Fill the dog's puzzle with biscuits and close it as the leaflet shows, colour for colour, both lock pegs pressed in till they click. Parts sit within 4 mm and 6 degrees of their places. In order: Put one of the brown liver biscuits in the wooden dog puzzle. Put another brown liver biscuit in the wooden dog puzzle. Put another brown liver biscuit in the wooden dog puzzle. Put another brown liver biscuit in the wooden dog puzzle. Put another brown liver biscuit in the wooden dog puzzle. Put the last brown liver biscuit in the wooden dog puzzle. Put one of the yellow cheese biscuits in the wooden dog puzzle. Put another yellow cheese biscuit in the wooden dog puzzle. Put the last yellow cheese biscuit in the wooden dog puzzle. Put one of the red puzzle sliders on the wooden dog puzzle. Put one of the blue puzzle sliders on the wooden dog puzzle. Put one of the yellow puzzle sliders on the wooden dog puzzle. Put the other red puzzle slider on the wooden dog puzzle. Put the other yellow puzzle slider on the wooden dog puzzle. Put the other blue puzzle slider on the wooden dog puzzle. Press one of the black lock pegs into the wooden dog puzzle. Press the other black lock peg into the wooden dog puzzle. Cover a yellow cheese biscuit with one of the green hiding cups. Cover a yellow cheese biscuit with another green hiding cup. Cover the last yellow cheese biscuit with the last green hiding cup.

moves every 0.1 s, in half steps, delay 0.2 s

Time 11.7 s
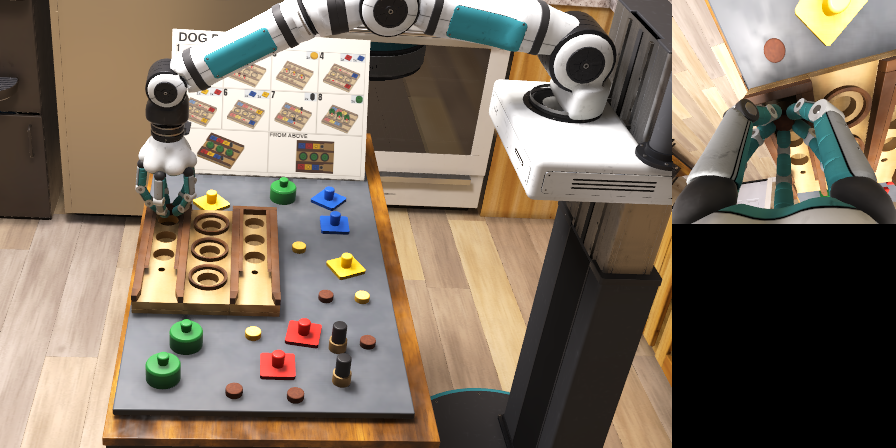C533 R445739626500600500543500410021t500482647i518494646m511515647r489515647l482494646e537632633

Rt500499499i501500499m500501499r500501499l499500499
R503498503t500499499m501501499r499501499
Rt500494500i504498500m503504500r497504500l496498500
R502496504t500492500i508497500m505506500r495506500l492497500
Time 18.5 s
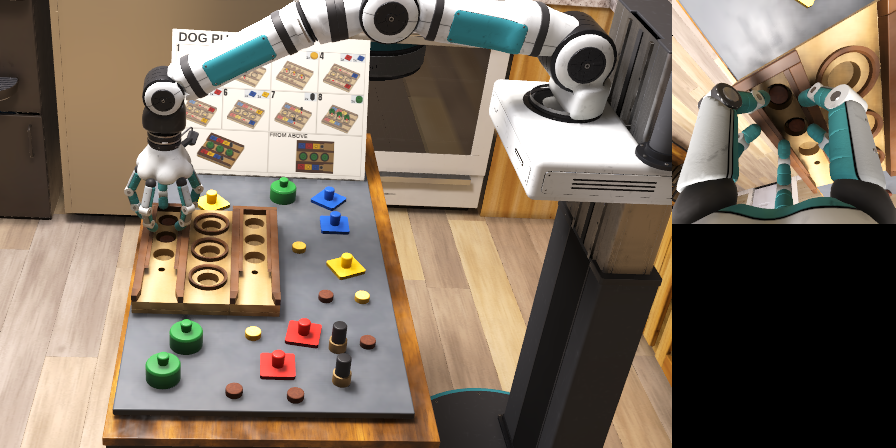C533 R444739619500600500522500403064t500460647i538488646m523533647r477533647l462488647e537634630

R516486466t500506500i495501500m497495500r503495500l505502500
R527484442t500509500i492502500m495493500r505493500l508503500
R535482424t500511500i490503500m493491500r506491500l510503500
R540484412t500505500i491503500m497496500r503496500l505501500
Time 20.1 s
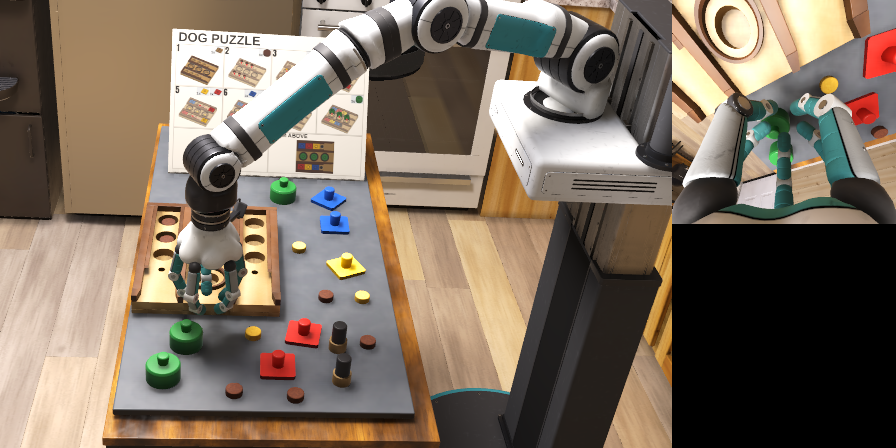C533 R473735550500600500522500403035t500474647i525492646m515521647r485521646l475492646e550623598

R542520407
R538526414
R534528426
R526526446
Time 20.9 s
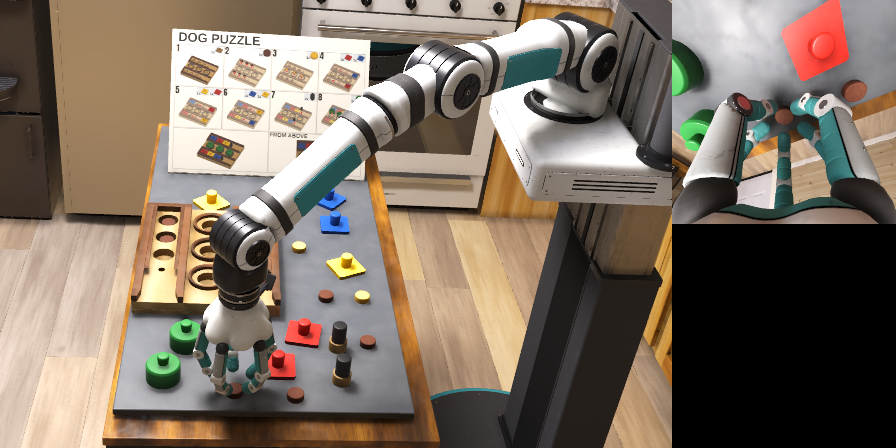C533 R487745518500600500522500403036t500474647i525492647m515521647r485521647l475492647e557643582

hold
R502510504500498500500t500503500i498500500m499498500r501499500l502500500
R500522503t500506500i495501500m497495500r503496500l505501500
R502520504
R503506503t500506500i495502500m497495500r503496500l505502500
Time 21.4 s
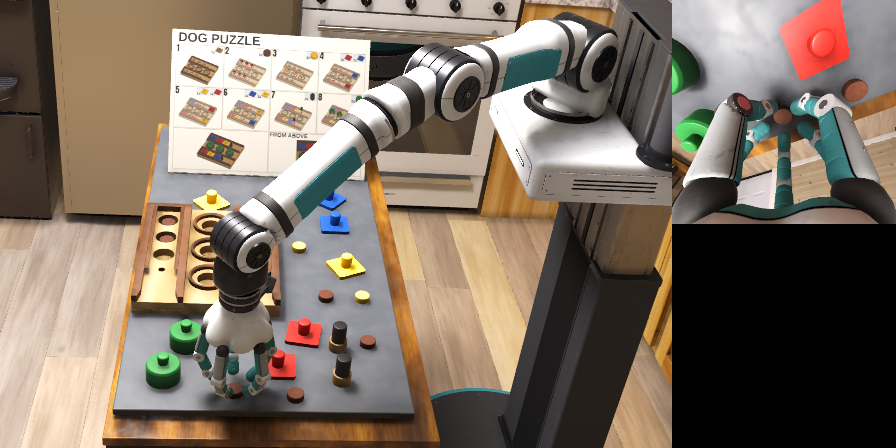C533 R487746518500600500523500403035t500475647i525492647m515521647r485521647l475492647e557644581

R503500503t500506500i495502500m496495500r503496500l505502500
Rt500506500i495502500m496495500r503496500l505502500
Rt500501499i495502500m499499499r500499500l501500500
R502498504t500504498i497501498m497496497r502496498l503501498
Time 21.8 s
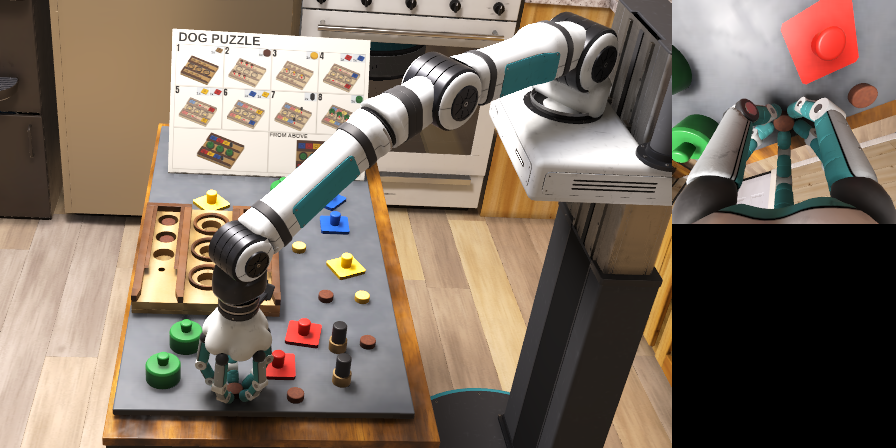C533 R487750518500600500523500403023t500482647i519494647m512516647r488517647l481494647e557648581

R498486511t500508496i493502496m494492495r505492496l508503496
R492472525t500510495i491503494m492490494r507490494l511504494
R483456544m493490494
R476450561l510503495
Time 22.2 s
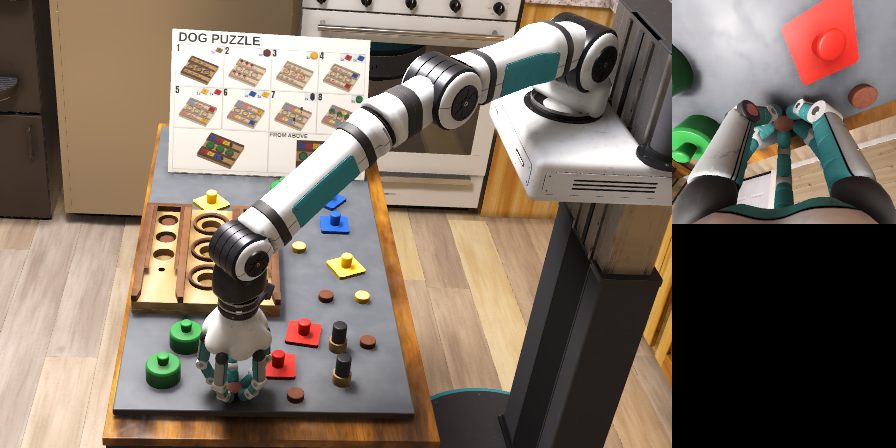C533 R486749519500600500523500403022t500482647i517495647m511516647r488516647l482494647e557646582

R469450574t500508496i492502496
R463456585
R460464590
R459472592
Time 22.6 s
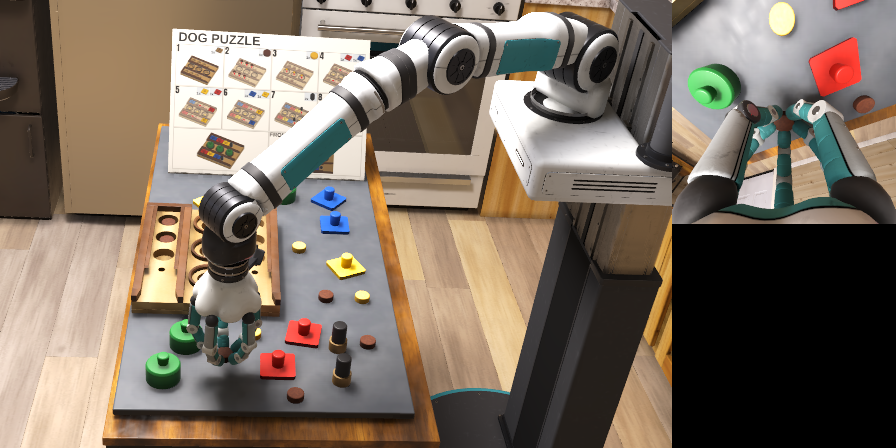C533 R481739531500600500523500403021t500483647i517495646m511515647r489516647l482495647e554633587

R459478592
R458482593
R458488593
R458494593
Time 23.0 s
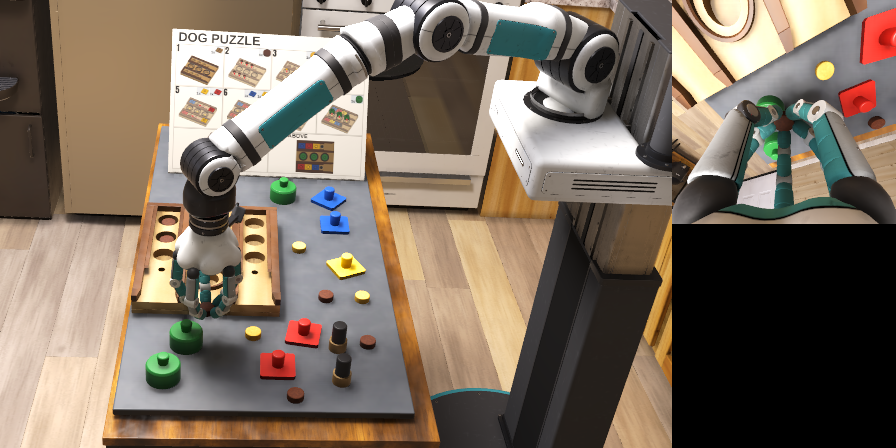C533 R471733550500600500523500403021t500483647i517495646m511515647r489516647l482494647e550625597

R458496593
R456500595
R459506595
R459512592
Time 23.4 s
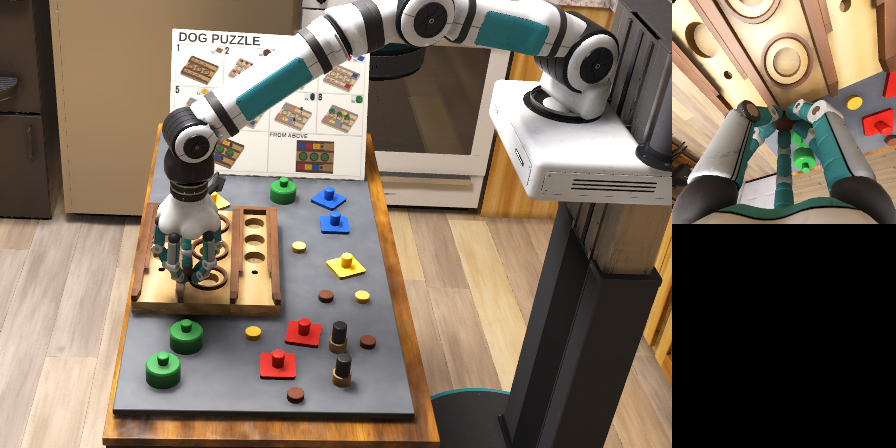C533 R461732570500600500523500403021t500483647i517495646m511515647r489516647l482494647e545625607

R463516585
R468518573
R477518554
R487516536
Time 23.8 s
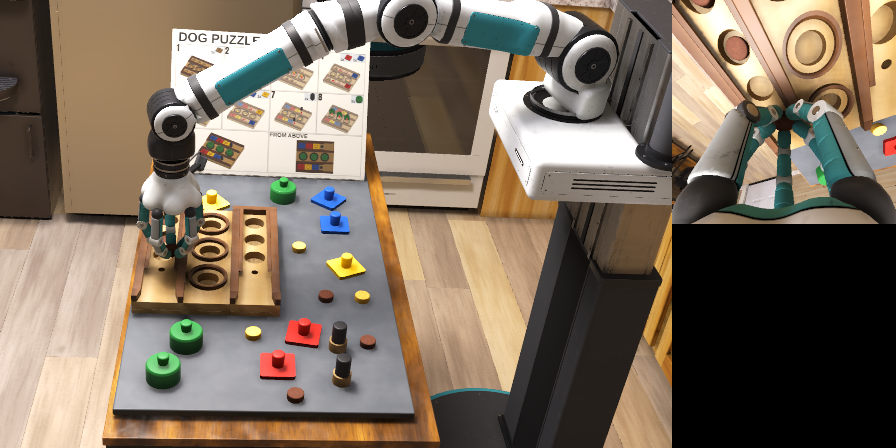C533 R451735589501600500523500403021t500483647i517495646m511515647r489516647l482494647e541630616

R494508519
hold
hold
hold
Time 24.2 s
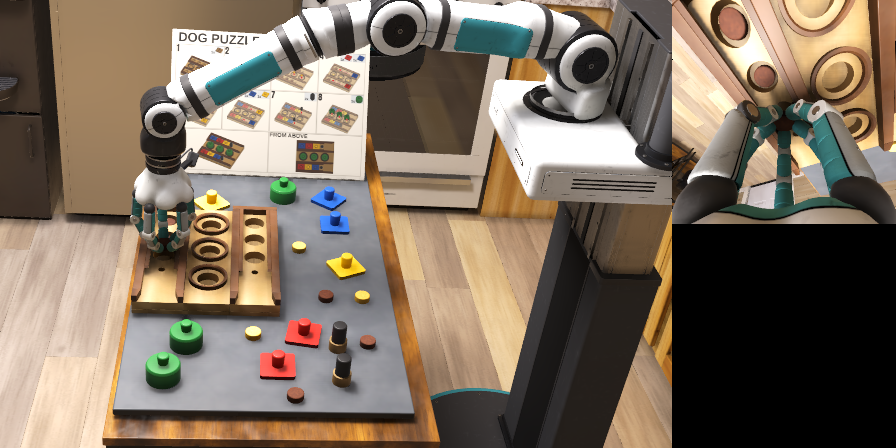C533 R447739598500600500523500403021t500483647i517495646m511515647r489516647l482494647e539635620

hold
R503500500t500506497i494502497m494493496r505493496l507502497
R503502500t500502499i498501499m498498499r502498499l503501499
Rt500499500i501500500m500501500r500501500l499500500
hold
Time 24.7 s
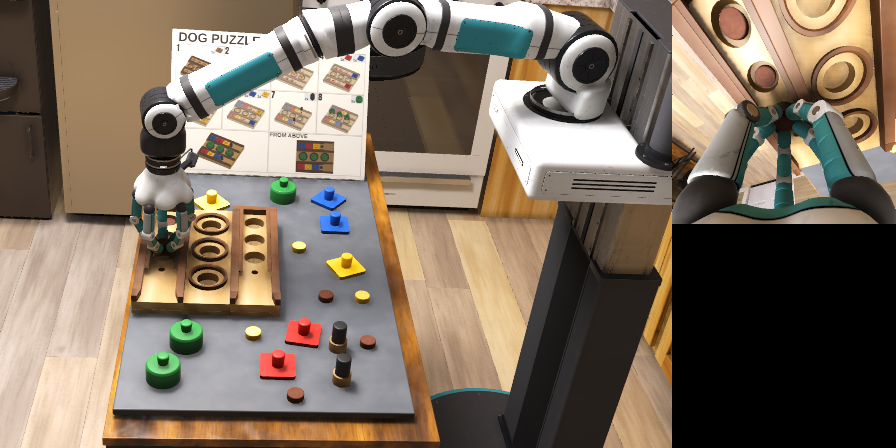C533 R447739597500600500523500403021t500483647i517494646m511515647r489516647l482494647e539635620

Rt500499500i501500500m500501500r499500500
Rm501501500r499500500l499500500
Rt500497499i503499499m502502499r498502499l497499499
R504496501t500493499i506498499m504504499r496505499l494498499
R515490489i506498500m503504499l494498500
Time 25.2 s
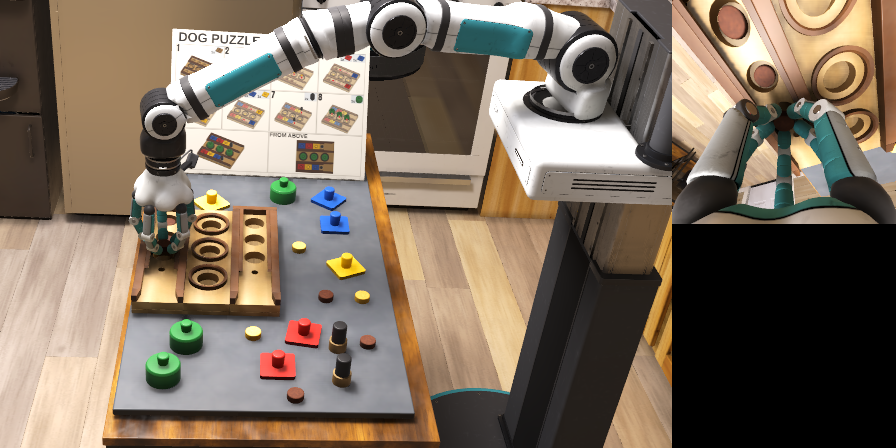C533 R447739597500600500523500403025t500481648i519494647m512517648r488518648l480494647e539636620

R527482473500498500500r498503500l496499501
R541478451500496500500
R557482433500494500500
R567486421500494500500r500499500
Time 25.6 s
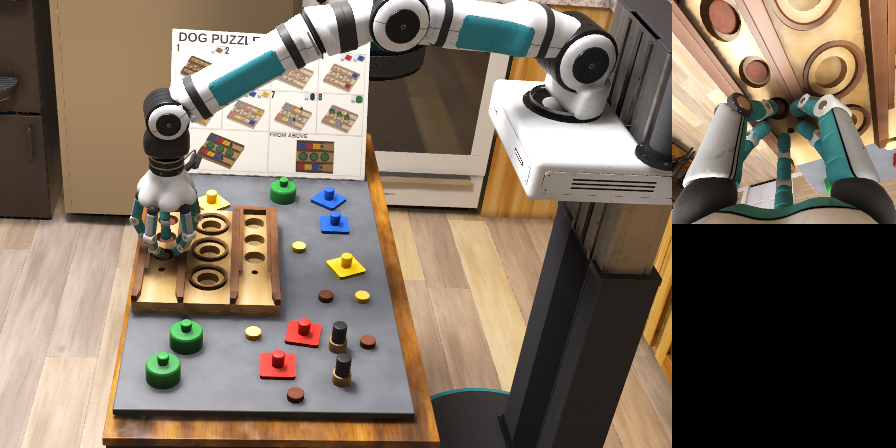C533 R450738594500600500524500403036t500474647i524492646m515521646r484522647l475492647e540631618

R570488415500494500500
R571492413500492500500
R571494413500492500500
R572496415498494499500
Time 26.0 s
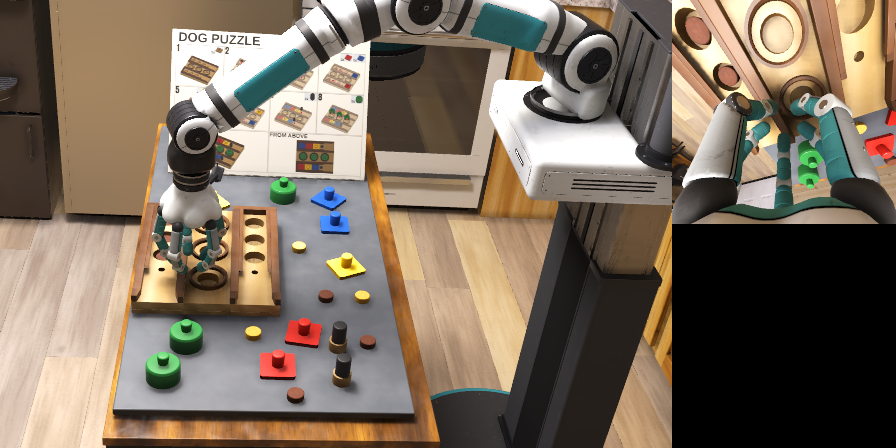C533 R463735577500600500528500404037t500474647i525492646m516521646r484521647l474492647e546620610

R572498415498494499500
R571500413498494499500
R571502413500492500500
R571504413500492500500
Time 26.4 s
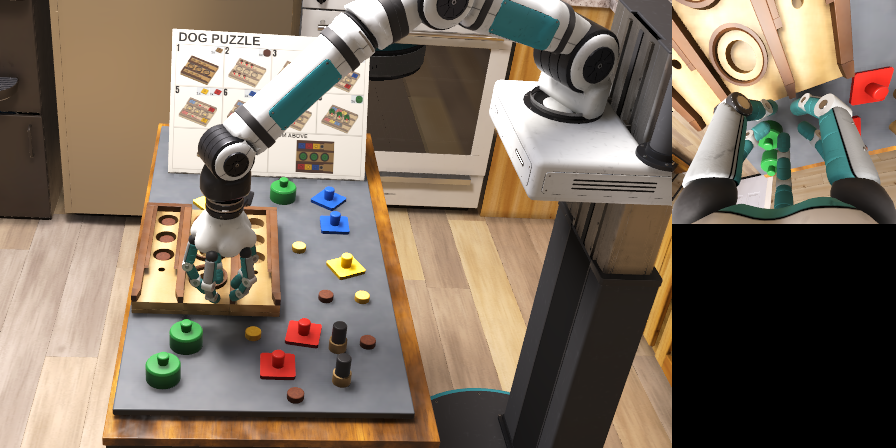C533 R479734558500600500533500406037t500474647i525492646m516521646r484521647l474492647e553614600

R572506415498494499500
R570510415498494499500
R568516416500494500500
R564524421499494502500
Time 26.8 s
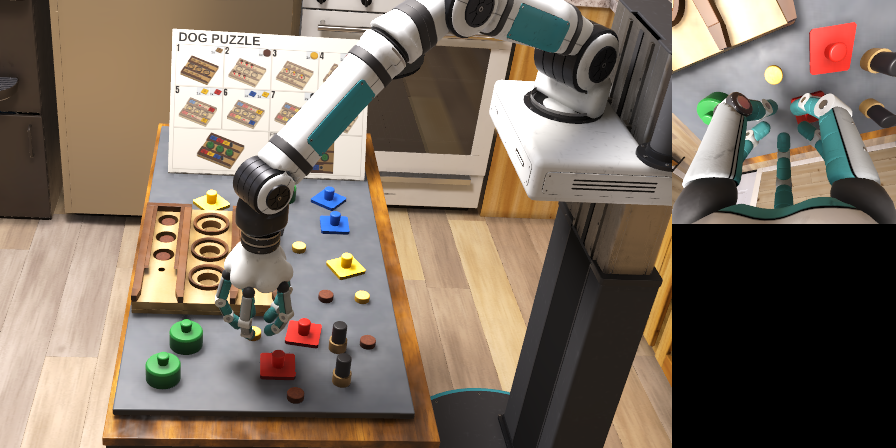C533 R494736539500600500538500408037t500474647i525492646m516521646r484521647l474492647e560614590

R557530433497494500500
R540530455498496499500
R523528477
R509516492
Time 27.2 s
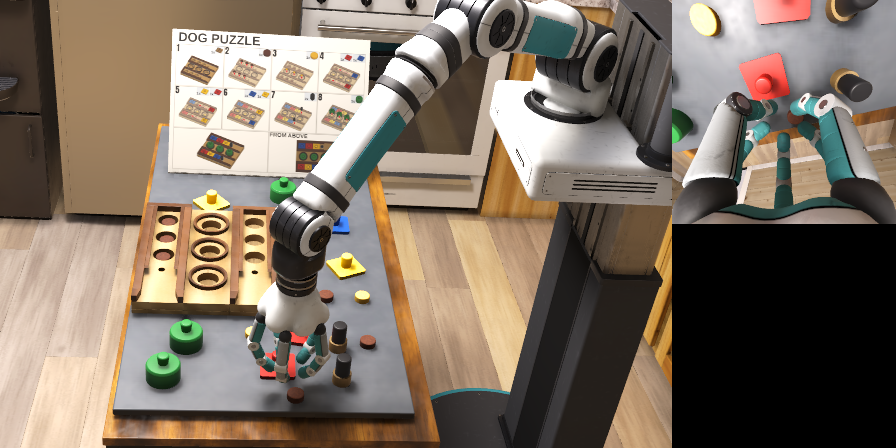C533 R508741521500600500542500409037t500474647i525492646m516521646r484521647l474492647e566618581

hold
hold
hold
R500512503500498500500t500503500i497501500m498498500r502497500l505501499
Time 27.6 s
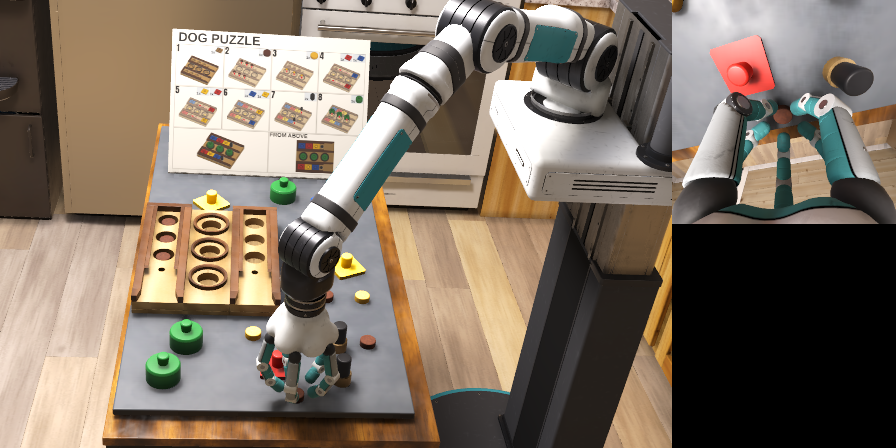C533 R511745518500600500543500410037t500474647i525492646m516521646r484521647l474492647e566622578

R500524503t500505500i496501500m497496500r503496500l506501499
R502520504t500505500i496501500r503496500l506501500
R500506503499500502500t500505500i495501500m497496500r503496500l505501500
Rt500505500i496501500m497496500r503496500l505502500
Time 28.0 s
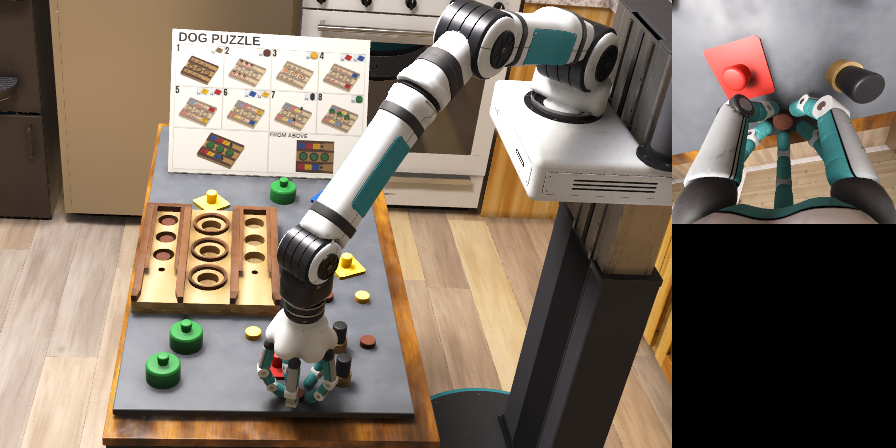C533 R511748518501600500544500410032t500476647i523493646m514520647r486519647l478493647e566624578

R502498501t500505500i495501500m497496500r503496500l505502500
Rt500500499i495502500m500499500r501500500l501500500
R502496504t500503498i496502497m497496497r503496497l505502497
R501482511t500507496i492503494m494492494r506492494l509503494
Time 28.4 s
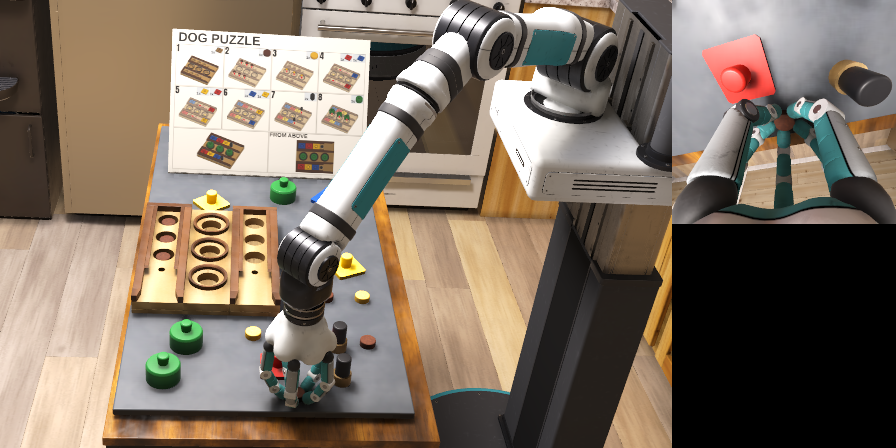C533 R510749518500600500544500410023t500481647i519494647m512516647r488516648l482494648e566624578

R497464524i491503495l510503495
R490446545l509503495
R484438566
R480440586m495493496
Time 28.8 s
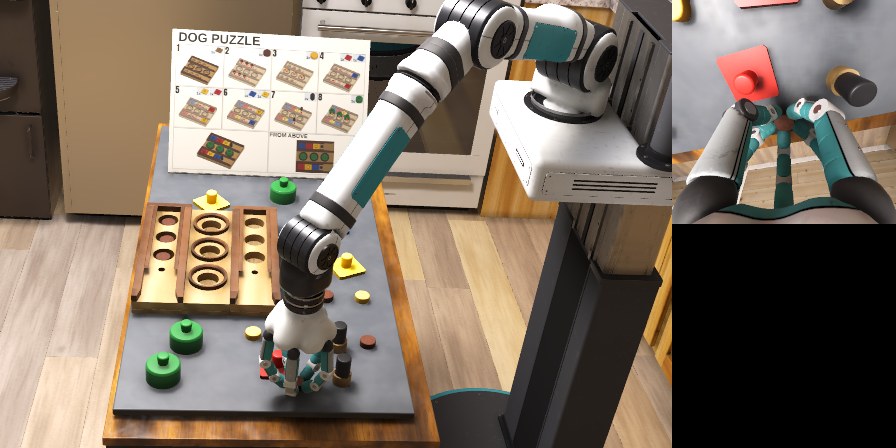C533 R510745521500600500544500410021t500482646i518494646m511515646r489515646l483494646e566621580

R477452599
R474466605
R474476608
R474486611
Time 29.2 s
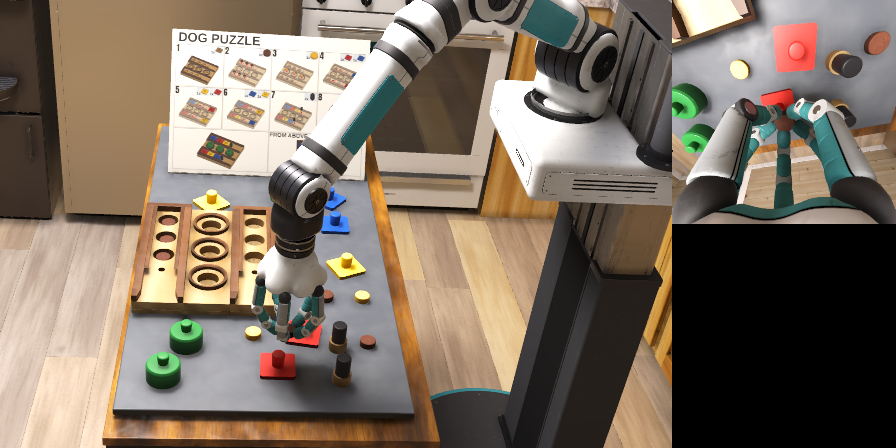C533 R504733540500600499544500410021t500482646i518494647m511515646r489515646l483494646e565606590

R474492611
R474500611
R474506611
R473512609
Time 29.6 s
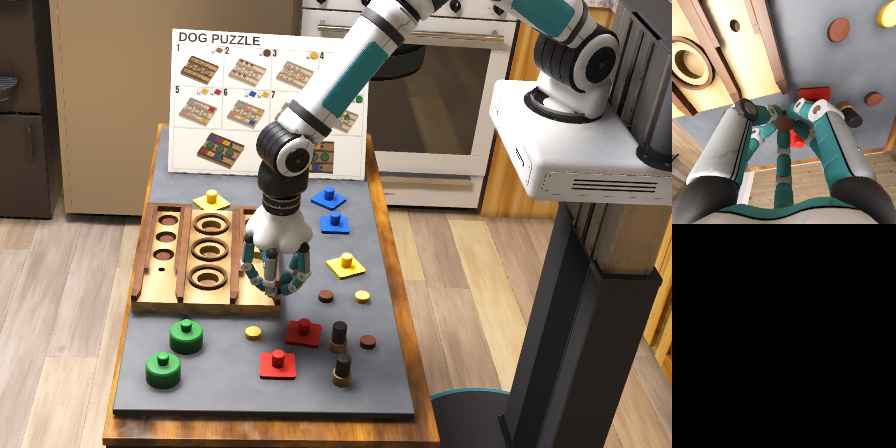C533 R498731564500600499544499410021t500482646i518494647m511515646r489515646l483494646e562599602

R474514608
R477518602
R479522593
R483520571
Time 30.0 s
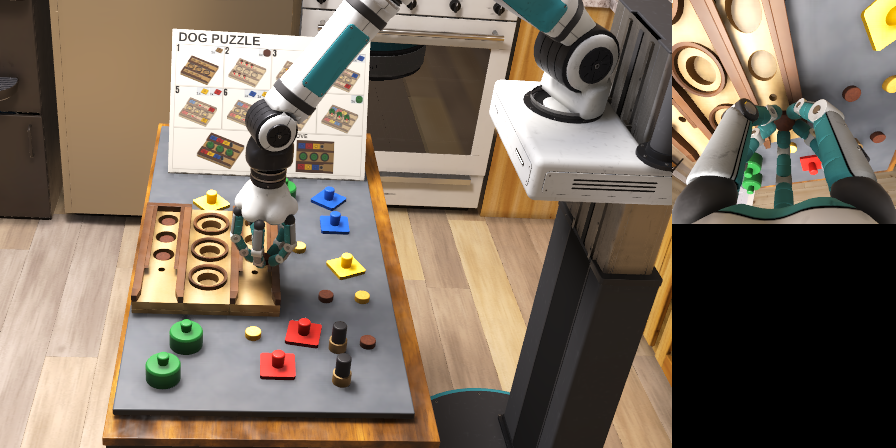C533 R492734587500600499544499410021t500482646i518494647m511515646r489515646l483494646e558597613

R489514546
R496506523i491502494r505493496
hold
hold
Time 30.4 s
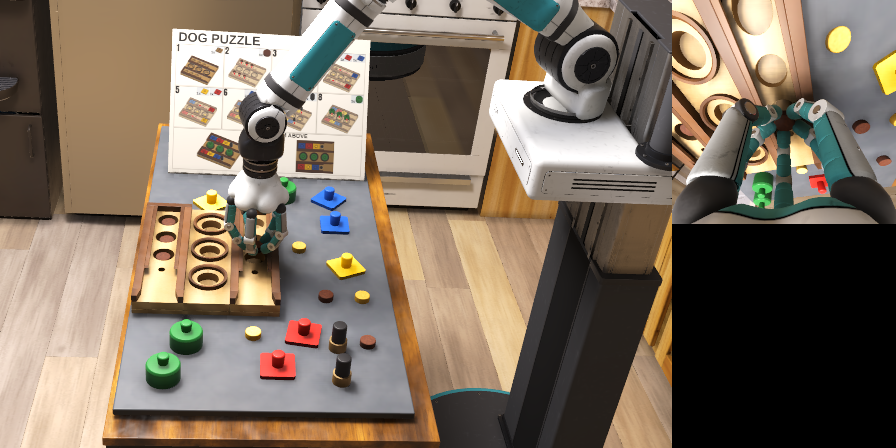C533 R488738601500600500544500410021t500482646i518494647m511515646r489515646l483494646e554599620

hold
R500500500t500505498i493502497m496495497r504495497l507503497
R498500499500502500500t500502499i498501499m499498499r501498499l502501499
R500500500t500499500i501500500m500501500r500501500l499500500
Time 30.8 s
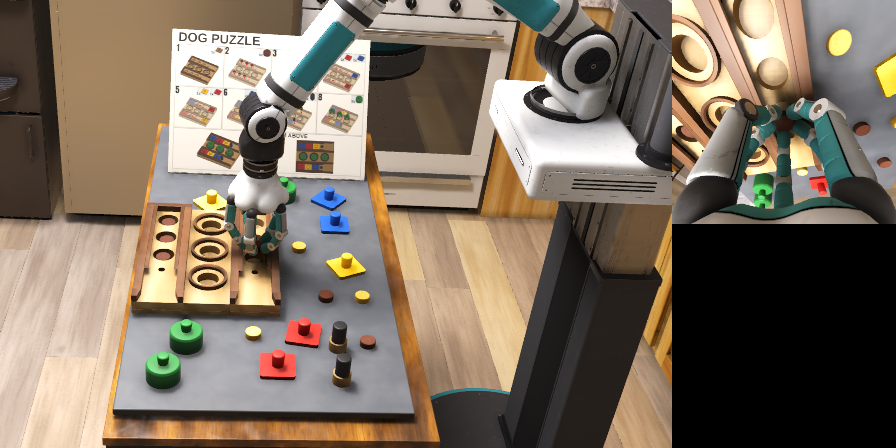C533 R488739601500600500544500410021t500482646i518494646m511515646r489515646l483494646e554600620

hold
Rt500499500m500501500r500501500
Rt500499500i501500500m501501500r499501500l499500500
Rt500497500i503499500m502502500r498502500l497499500
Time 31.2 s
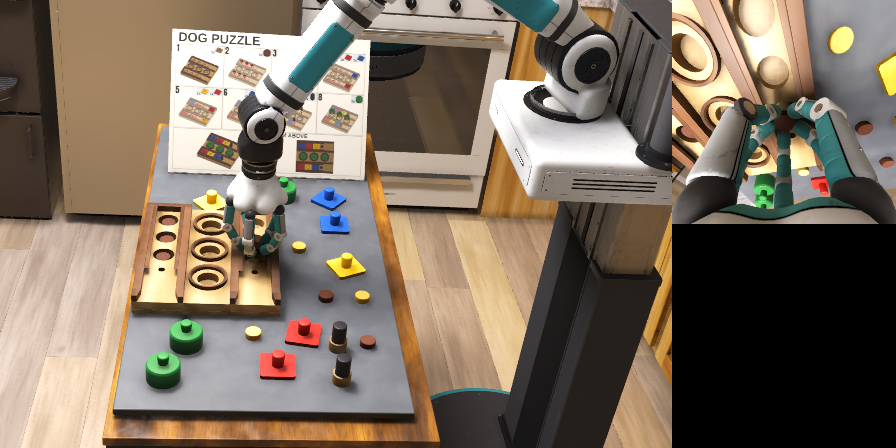C533 R488739600500600500543500410024t500481647i519494646m512517646r488516647l482494647e553600620

R504496501t500494500i506498500m503504500r497504500l494498500
R515488498500502500500
R529480491500504500500i503499501r498503500
R550474483500508500500
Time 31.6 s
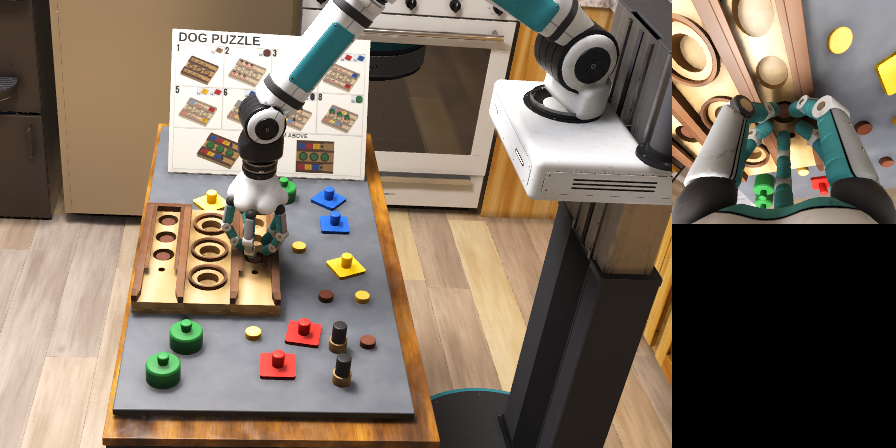C533 R488739600500600500543500410032t500476647i523493646m514519646r486519647l478493647e553600620

R571472474500512500500t500499500
R584472465500514500500
R591474457500516500500
R589480450500518500500
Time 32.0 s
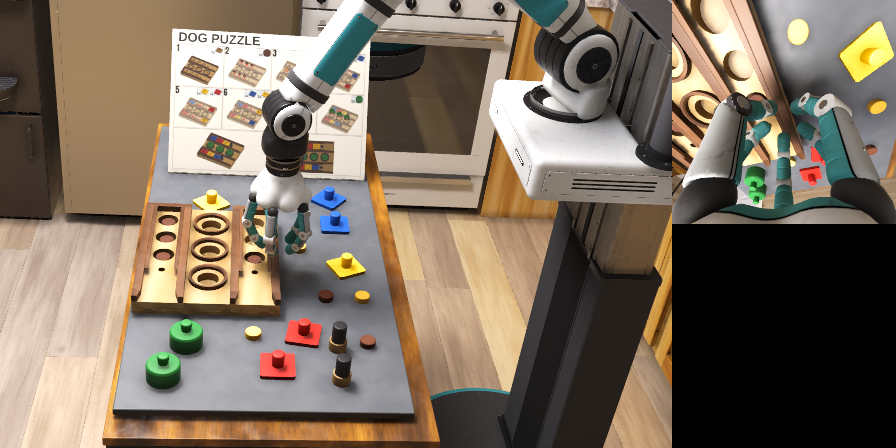C533 R500733595500600500536500407036t500474647i525492647m515521647r484521647l475492647e560593618

R586484445498518499500
R580486440498518499500
R577490434498520499500
R570498426498520499500
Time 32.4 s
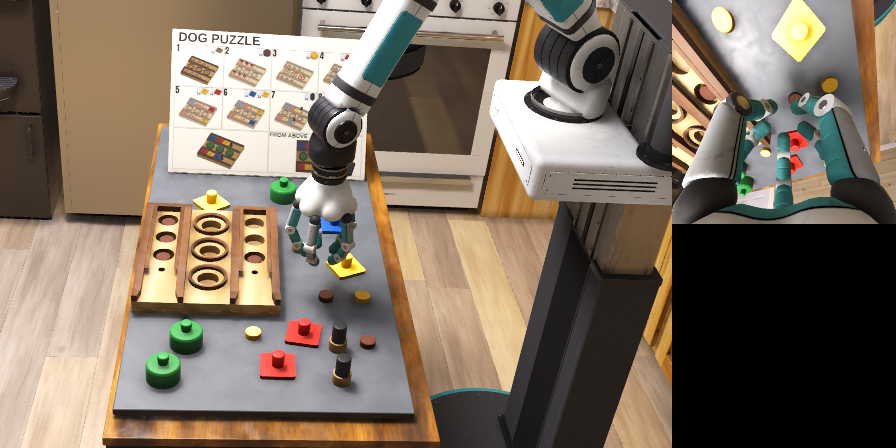C533 R519730584500600500523500403036t500474647i525492647m515521647r484521647l475492647e570584613

R563506419498520499500
R551520417498520499500
R542534419500518500500
R530550433500514500500
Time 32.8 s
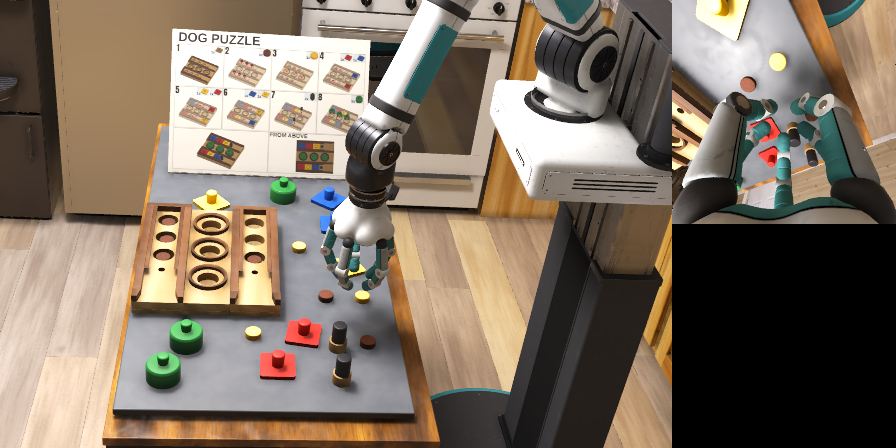C533 R534730567500600500508500400036t500474647i525492647m515521647r484521647l475492647e578583605

R518558452498510499500
R508550475
R505536491497502500500
R503518500
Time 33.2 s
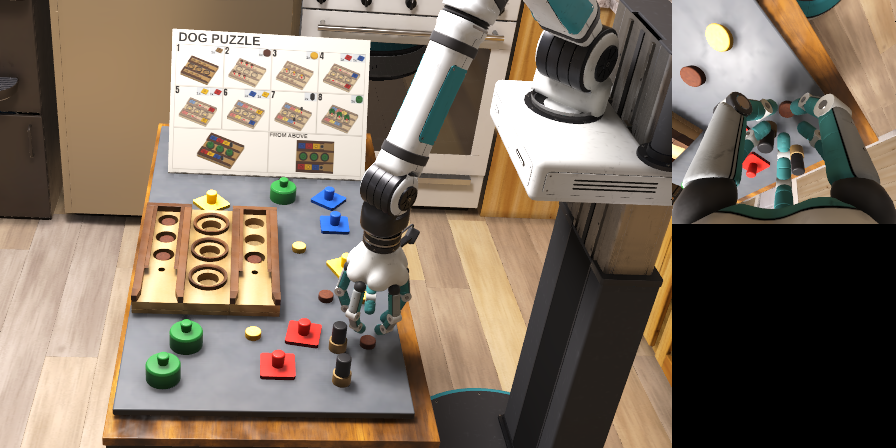C533 R539742554500600501498501400036t500474647i525492647m515521647r484521647l475492647e577591593

hold
hold
R502498501
hold
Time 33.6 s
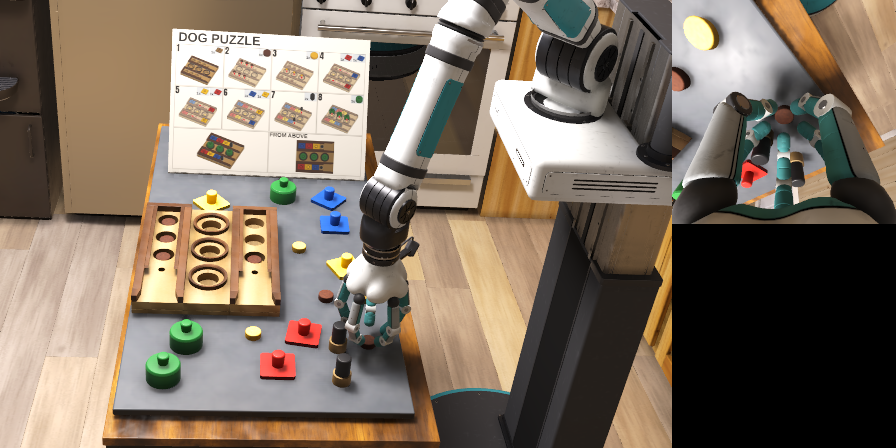C533 R539745553500600500498500400036t500474647i525492647m515521647r484521647l475492647e575595590

hold
R502512501t500503500i496501500m498497500r502497500l504501500
R502524501t500505500i495502500m497496500r503496500l505502500
R503520503t500505500i495502500m497496500r503496500l505502500
R502508501t500505500i494502500m497496500r503496500l506502500
Rt500505500i494502500m497496500r503496500l506502500
